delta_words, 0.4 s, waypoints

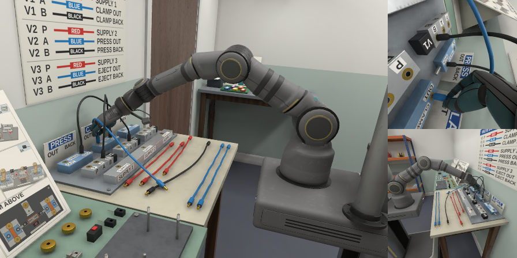R -297 331 893, -50 77 40, -62 0 -79, 0, tips 13 34 105, 13 53 105, 5 37 63. Base. Camera 402, 2 31 95, 100 -7 0

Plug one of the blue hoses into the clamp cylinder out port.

R right 2 down 5t502517492i503483494m500500497
